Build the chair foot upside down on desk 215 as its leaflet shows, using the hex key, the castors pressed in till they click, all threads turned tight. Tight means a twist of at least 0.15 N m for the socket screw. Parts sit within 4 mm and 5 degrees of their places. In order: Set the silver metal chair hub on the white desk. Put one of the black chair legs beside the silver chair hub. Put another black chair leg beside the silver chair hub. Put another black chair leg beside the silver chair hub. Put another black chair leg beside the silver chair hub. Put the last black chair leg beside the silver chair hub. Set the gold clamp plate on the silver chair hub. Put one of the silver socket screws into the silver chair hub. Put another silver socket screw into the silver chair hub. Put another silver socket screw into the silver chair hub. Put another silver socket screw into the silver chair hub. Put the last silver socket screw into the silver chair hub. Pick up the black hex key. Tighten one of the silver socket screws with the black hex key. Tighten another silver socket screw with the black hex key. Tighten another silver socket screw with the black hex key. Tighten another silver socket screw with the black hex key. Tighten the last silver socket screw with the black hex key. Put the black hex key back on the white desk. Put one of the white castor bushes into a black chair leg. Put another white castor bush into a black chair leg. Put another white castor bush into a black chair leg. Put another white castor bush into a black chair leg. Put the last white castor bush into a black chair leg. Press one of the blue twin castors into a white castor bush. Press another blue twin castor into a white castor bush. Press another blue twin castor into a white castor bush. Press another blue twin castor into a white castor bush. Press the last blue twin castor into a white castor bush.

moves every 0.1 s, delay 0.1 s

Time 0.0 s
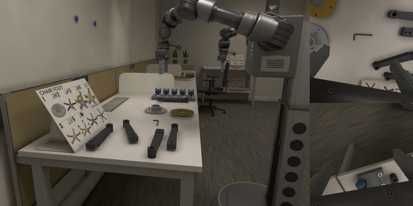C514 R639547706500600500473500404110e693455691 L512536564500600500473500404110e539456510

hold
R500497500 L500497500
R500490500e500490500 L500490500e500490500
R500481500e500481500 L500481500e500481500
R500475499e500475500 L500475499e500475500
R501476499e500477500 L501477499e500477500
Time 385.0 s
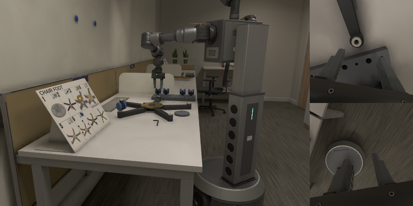C514 R653530770500600501584500553038e711442768 L508583712499600496421502561059e489489664

L532501564500474502500e543494563
L531501562500475502500e547496558
L528501556500478502500
L521500543500483501500
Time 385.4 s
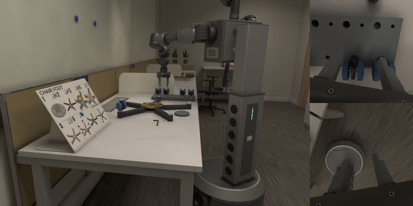C514 R653531770500600500584500553038e711442768 L521584736499600494405501531059e505487688

L511500522
L503500506501497500500
hold
hold
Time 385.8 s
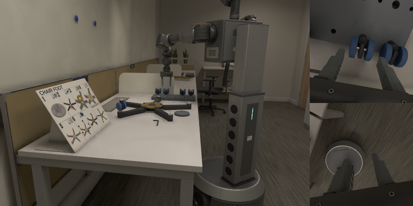C514 R653531770500600500584500554038e711442768 L526584747499600494401500517059e515489697

hold
hold
L500508500
L500517499499500501500
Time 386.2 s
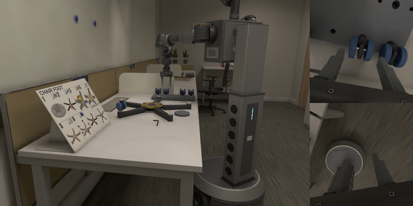C514 R653531770500600500584500553038e711443768 L526584747499600495401500517059e515489697

L499530498
L499537498
L500530498
L500516499
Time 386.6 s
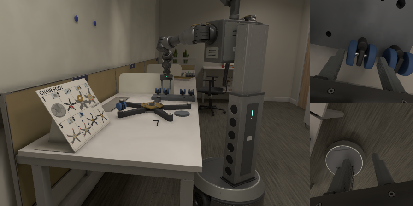C514 R653530770500600500585500553038e711443768 L526594746499600494401500517059e518495698

hold
hold
hold
L500500500500500500460
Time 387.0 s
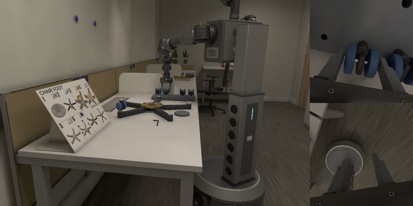C514 R653530770500600500584500553038e711442768 L526598746498600494401499517059e519498698

L500500500500500500460
L500500500500500500460
L500500500500500500490
L500500500500500500490
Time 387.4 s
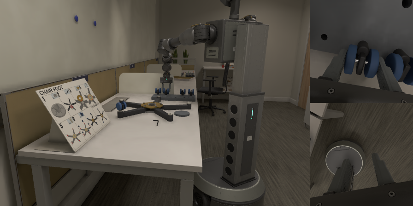C514 R653531770500600500584500553038e711443768 L526598746498600494401499517051e519498698

L500500500500500500490
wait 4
L500485500
L500471499500501500500
L496461497500504499500e485470493
L491463491500510499500
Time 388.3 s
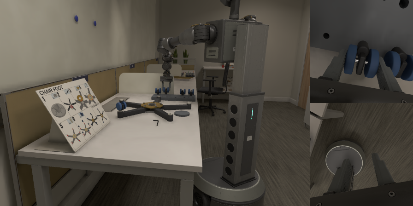C514 R653531770500600500584500553038e711443768 L526593746498600494401499517051e517495698

L477469480500524498500
L464476469500538498500
L454486461500547497500
L453493460500549497500
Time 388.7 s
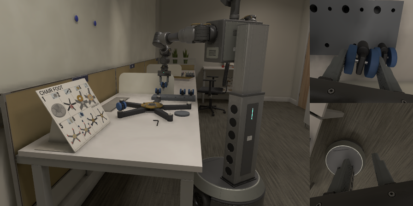C514 R653531770500600500584500553038e711443768 L519581740498600495410501544051e507484691

L453498459500550497500e470482462
L454499460500550498500
L453499460500551498500
L454500460500550498500e476494459
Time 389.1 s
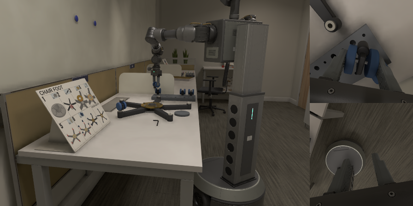C514 R652530770500600500584500553038e711442768 L501579725499600496455503589051e495477676

L453500459500551498500e477502456
L453499460500550498500e481504458
L453499460500551499500e483504459
L454499461501551499500e486503460
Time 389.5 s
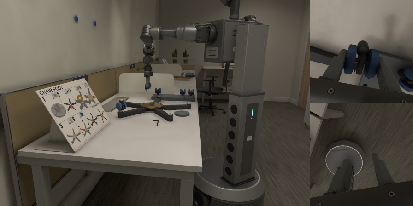C514 R652531770500600500584500553038e711443768 L483579709499600497519504598051e487477660

L453500460501551499500e489502463
L453500459500551499500e490504466
L453499460500551499500e493505470
L453499459500551499500e493506473
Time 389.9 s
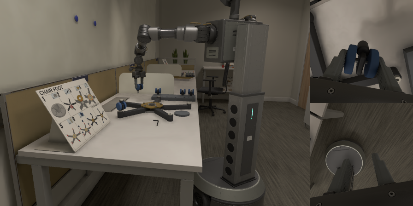C514 R653531770500600500584500553038e711443768 L466579695499600498575502566051e483478646

L454499460501551499500e495506476
L454499460501551500500e496507480
L455502461501550500500e499508487
L456502463501547500500e499510495
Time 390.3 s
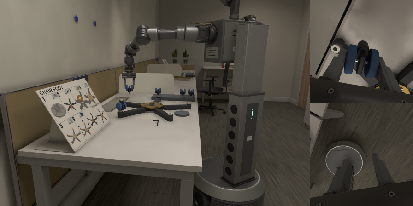C514 R653530770500600500584500553038e711442768 L448579680500600499600500506051e481480637

L465505470500538500500
L475506479500528501500
L488506489500515501500
hold
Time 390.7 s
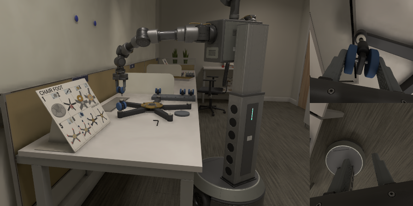C514 R652530770500600500584500553038e711442768 L434581668500600500590500456051e481484637

L500499500500501500500
hold
hold
L500500500
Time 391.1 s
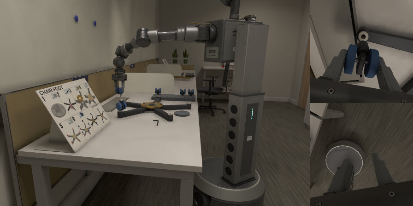C514 R653530770500600500584500553038e711442768 L433582667500600500587500451051e481484637

hold
L501504501
L503512504
L504517505500501499500
L502514504
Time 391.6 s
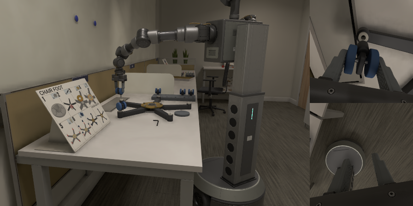C514 R653530770500600500584500553038e711442768 L433583667500600500587500451051e481485638

L500510501
L500508500
L501507500
hold
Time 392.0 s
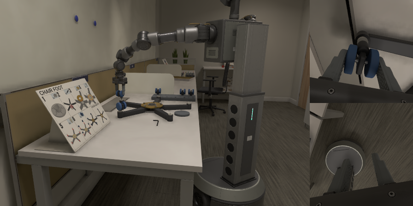C514 R652531770500600500584500553038e711442768 L434588668501600500587499451051e482489640

hold
hold
L500505499
L500510499
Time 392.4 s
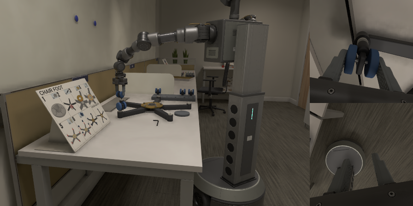C514 R653531770500600500584500553038e711442768 L434589668501600500587500451051e482490641

L500513500
L500511501
L500511500
L500514500
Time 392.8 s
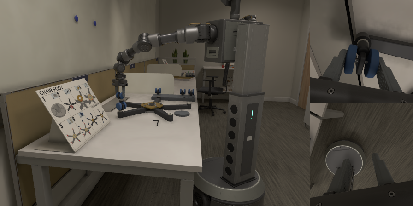C514 R653530770500600501584500554038e711442768 L434592668500600501587500451051e483492642

hold
L500512500
L500508500
L500504500
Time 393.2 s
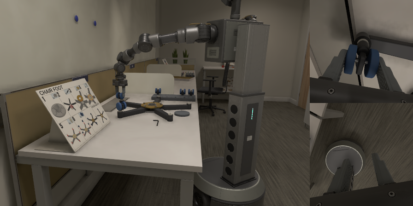C514 R653531770500600500584500554038e711442768 L434592668500600500587500451051e483493643

L500501500
L500499500
hold
hold
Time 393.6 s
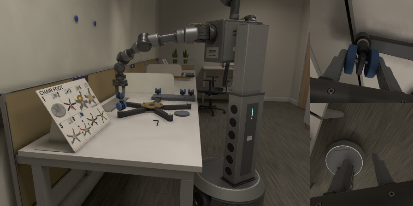C514 R653531770500600500584500553038e711443768 L434592668500600500587500451051e482492641

hold
L500498500
L500497500
hold
L500496500
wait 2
L500497500500500500514
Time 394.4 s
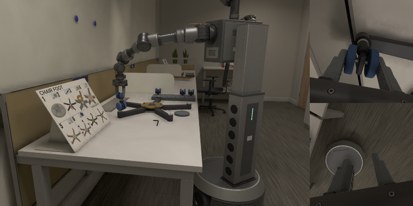C514 R652530770500600500584500553038e711442768 L434592668500600500587500451051e482491641

hold
hold
hold
hold
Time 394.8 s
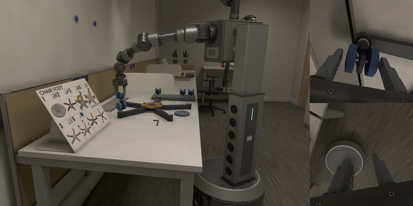C514 R653530770500600500584500553038e711442768 L434591668500600500587500451065e482491641

L500500500
L500491500
L500474500
L504466502500498500500
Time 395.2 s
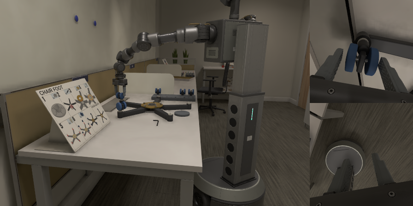C514 R652531770500600500584500553038e711442768 L433589668500600500587500451065e482490641

L509472504500494500500
L523485510499485500494
L540493518499473500500
L556497527499463500500
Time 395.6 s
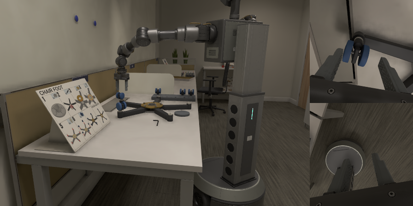C514 R653530770500600500584500553038e711442768 L439580671500600500592500462065e481483635

L564499530499457500500
L567501531499455500500
L566502531500455500500
L567503531500455500500e501506517
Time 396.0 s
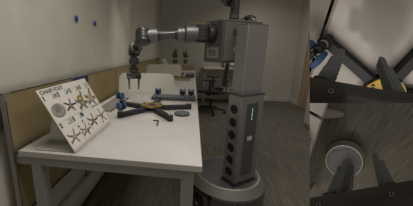C514 R653530770500600500585500553038e711442768 L462580682499600498599501516059e480483631

L566503531500455500500
L567502531499455500500
L567502531499455500500
L567502532500455500500e510509543
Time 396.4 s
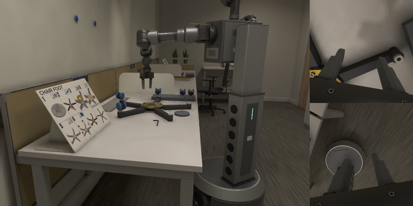C514 R653530770500600500584500553038e711443768 L487581693499600498574502568059e481486639

L566503531500454501500e513504548
L566503531500454501500e517498554
L566503530499454501500e522497559
L566501532499455501500e527495561
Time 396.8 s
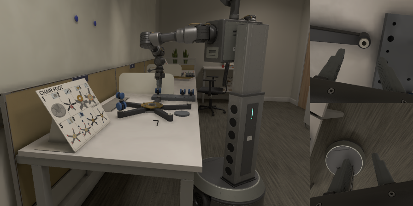C514 R653531770500600500584500553038e711442768 L512582705499600497523503597059e486488656

L566502531499455501500e532499560
L567502532500455501500e537499559
L567502531500454502500e542502557
L566502531500454502500e546503554
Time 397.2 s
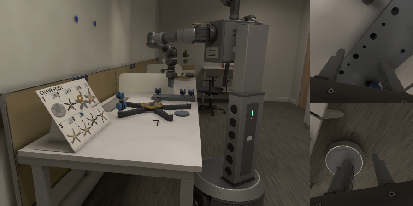C514 R653530770500600500584500553038e711442768 L537583717499600496466503594059e497487679

L567502531499454502500e551501552
L566502531500454502500e555504548
L566502531500455502500e557500543
L562502528500458502500e557503537
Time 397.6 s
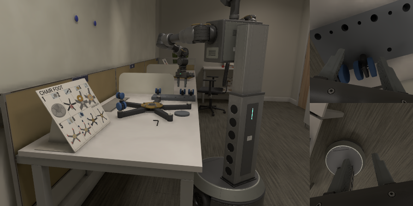C514 R653530770500600500584500553038e711442768 L562583729499600495419502558059e516487699

L554502525500463502500e551505529
L540501518500472501500
L521501510
hold
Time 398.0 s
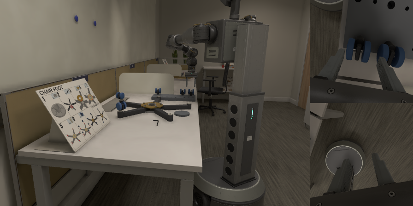C514 R653531770500600500584500553038e711443768 L581584737499600494402500518059e536489710

hold
L499500499
hold
hold
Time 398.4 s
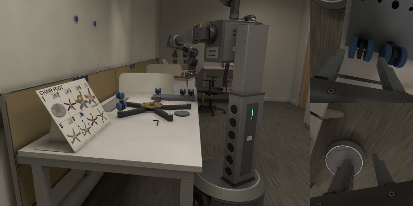C514 R652530770500600500584500554038e711442768 L582584737499600494401500517059e537490711

L500507500
L500516499
L500530498
L500537498500500501500
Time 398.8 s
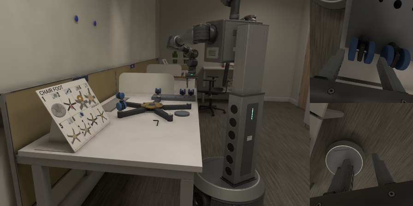C514 R653531770500600500584500553038e711443768 L582588737499600494401500517059e537492711

L500530498
L500516499
hold
hold
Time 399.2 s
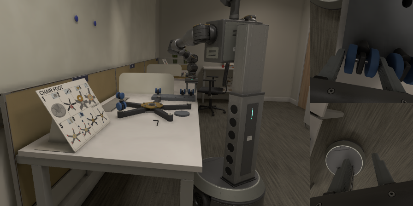C514 R653531770500600500584500553038e711443768 L582598737498600494401499517059e540499710

hold
L500500500500500500460
L500500500500500500460
L500500500500500500460
hold
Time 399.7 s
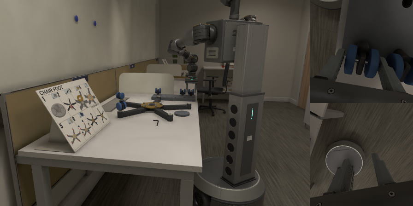C514 R653531770500600500584500553038e711443768 L582598737498600494401499517058e540499710

L500499500500500500490
L500499500500500500490
L500499500500500500490
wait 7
L500490499
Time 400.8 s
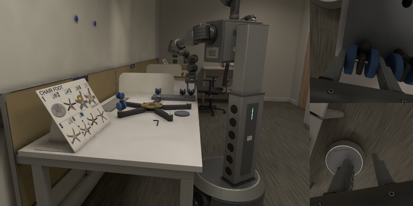C514 R653531770500600500584500553038e711443768 L582598737498600494401499517051e540499710

L500479499
L500466500e492475501
L500460500e493468502
L500457500e497460504
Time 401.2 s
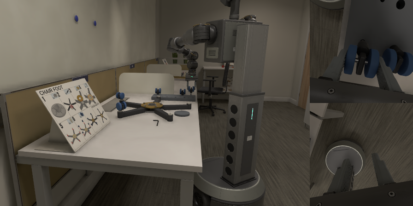C514 R653531770500600500584500553038e711443768 L582589737499600494401500517051e538495710

L500461499e498463503
L500476500e500475502
L500490500
hold
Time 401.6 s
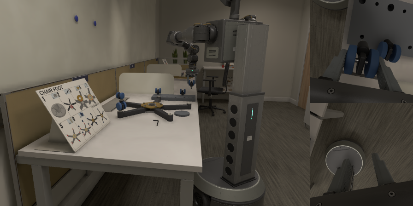C514 R653531770500600500585500553038e711442768 L582577737498600494401499517051e537482711

hold
hold
B500500503
B500500509
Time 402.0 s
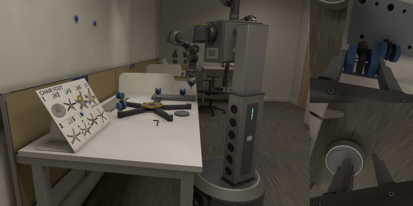C514 R653531770500600500584500554038e711443768 L582577737498600494401499517051e537481711

B500500519
B500500529
R498500499 L498500499 B500500539
R497500499 B500500548
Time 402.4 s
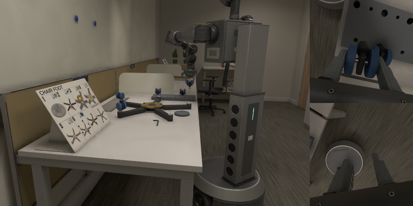C514 R645531771500600500581500559038e705443771 L576577733499600494401499511051e534481706

B500500556
L499499499 B500500563
B500500569
B500500576
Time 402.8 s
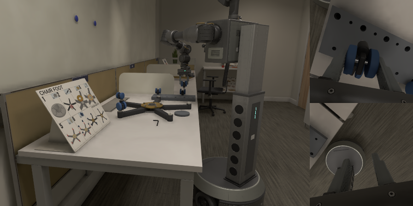C514 R622531769500600500570500571038e683443780 L561577721500600494400499494051e524481689

R499499499 L500500499500499499500 B500500580
B500500583
B500500584
L500499499 B500500586
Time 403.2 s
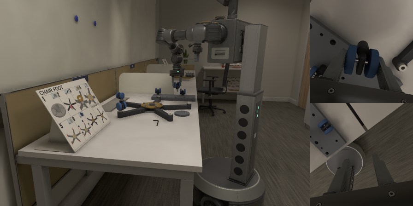C514 R592531762500600500552500585038e650443785 L544577700502600494404500470051e515482661

B500500584
B500500583
B500500579
B500500576
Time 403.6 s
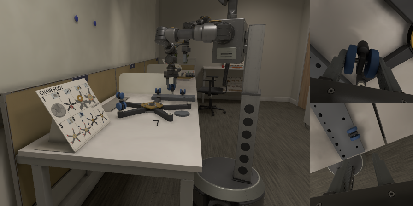C514 R564531746500600500530500595038e614443783 L532577675504600495414500449051e513482630

B500500570
L501499501 B500500564
B500500557
R501500501 B500500547
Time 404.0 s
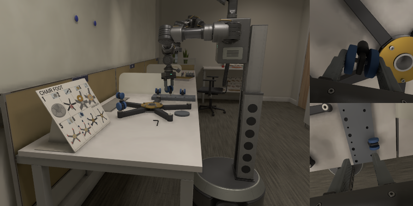C514 R544531729500600500511500599038e585443775 L527577653505600496426500433051e518482604

B500500539
B500500529
R501500501 B500500519
L501500501499501500500 B500500509
